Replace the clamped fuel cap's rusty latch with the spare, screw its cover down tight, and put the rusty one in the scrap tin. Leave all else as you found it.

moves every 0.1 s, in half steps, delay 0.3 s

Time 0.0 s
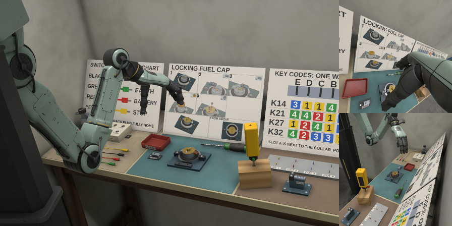C527 R466678618502600504593497537115t519487648i527625649m505626650r484626645e404680548

hold
R507500494497496497500t500503501i500496501m500496500r500496500
R516502483493490495500t500505501i500495501m500495500r500495500
R526502470491484492500i500495500m500495500r500495500
R537502459486478487500t500504500i500497500m500496500r500496500
R541504455485476485500t500507501i500497500m500498500
R542506453483476484500t500501500i500499500
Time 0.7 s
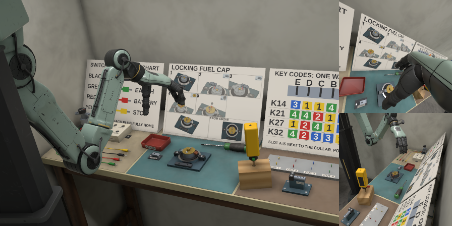C527 R469678615504600500591496542111t520491649i527620650m505622650r484622645e404680547

R542506453483474484500m500499500
R545504452483474484500i500501500
R545506452483474484500
R543506451484474482500
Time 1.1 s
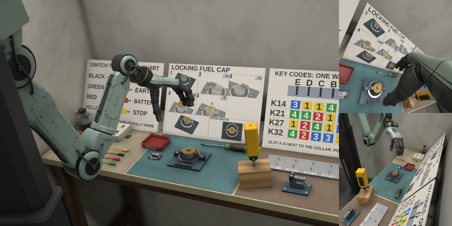C527 R479679605516598490581492559104t520496649i527617650m505619650r484619645e405682542

R543504451484476482500
R543504451483476484500
R543506451483474484500
R543506451483474484500
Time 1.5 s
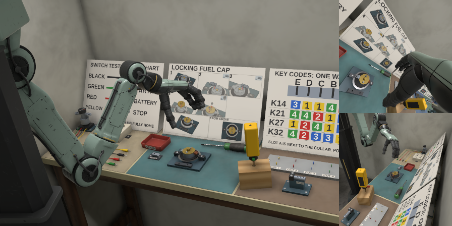C527 R489680594532593483566491575105t520494649i527618650m505618650r484619645e405683536

R543506451483476484500
R543506451483476484500
R543508451483474484500
R544508449483474484500
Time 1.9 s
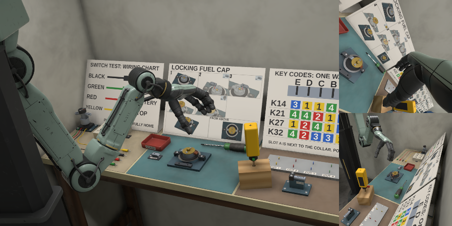C527 R500681583546586479549495587105t520494649i527618650m505618650r484619645e405684531

R544506449483474484500
R543506451483474484500
R541510456483476484500
R539518465485478485500
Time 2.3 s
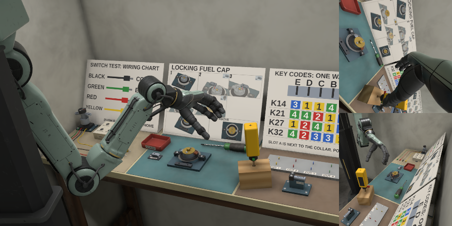C527 R510682572560577479530502595105t520494649i527618650m505618650r484619645e405684527

R534520477488482488500
R527518488491486492500
R516512494494492493500
R505506498
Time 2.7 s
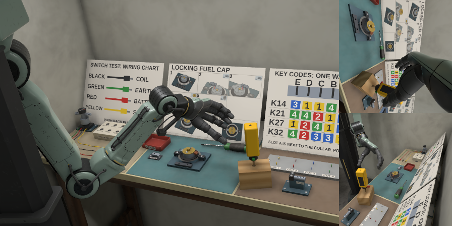C527 R519684564571568483515510598105t520494649i527618650m505618650r484619645e407684524

hold
hold
hold
hold
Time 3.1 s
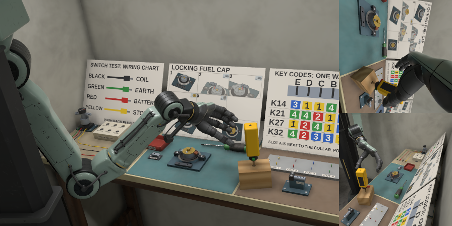C527 R523687562576564485508514599105t520494649i527618650m505618650r484619645e407684523

hold
R514516497t500502500i500498500m500498500r500498500
R531532494t500506500i500495500m500494500r500494500
R543542492t500509500i500492500m500491500r500491500
R545546491499502502500t500510500i500491500m500490500r500490500
R545544491t500510500i500490500m500490500r500490500
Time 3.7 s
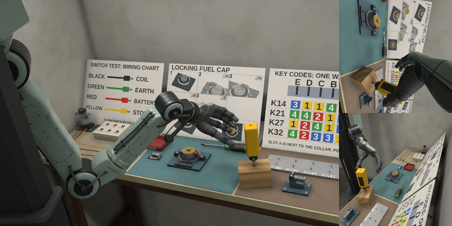C527 R524688562576564485508514599104t520494649i527617650m505618650r484618645e408684523

R541540491t500510500i500489500m500490500r500490500
R535534494t500511500i500489500m500489500r500489500
R529526493t500510500i500489500m500489500r500489500
R515514496t500509500i500495500m500494500r500495500
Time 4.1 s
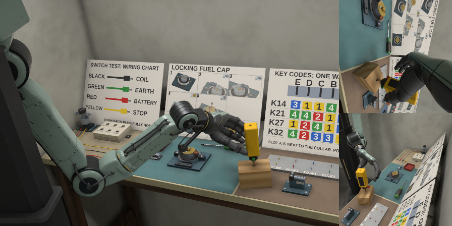C527 R534698560575564484509514599081t520506649i527606650m505606650r484606645e413682523

Rt500502500i500495500m500495500r500495500
R500498500t500502500i500496500m500496500r500496500
Rt500503500
Rm500499500r500495500
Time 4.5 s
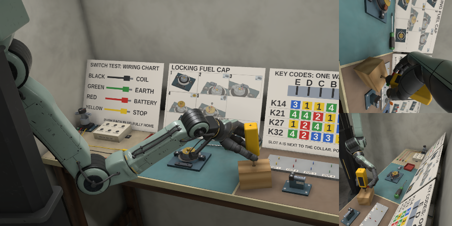C527 R540704559575564484509514599055t520519649i527593650m505593650r484594645e416681523

Rt500508499i500496499m500499499
Rt500511498i500493499m500498499r500497500
hold
Ri500492499m500497500r500498500
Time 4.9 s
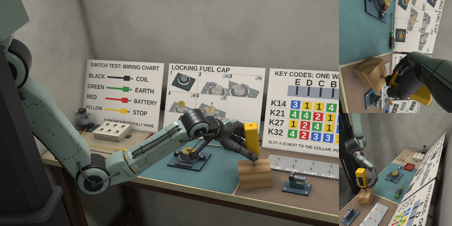C527 R540703559575564484509514599050t520521649i527591650m505589650r484589645e416681523

Rr500496500
Rt501496501i500504500m500502501r500504500
Rt501495501i500505501
Ri500505501
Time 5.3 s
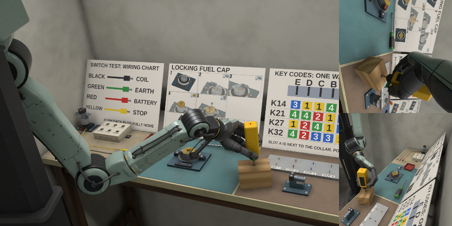C527 R540703559575564484509514599041t519527648i527585650m505587649r484586645e416681523

Rt500499500i500501500
hold
hold
Rt500501500
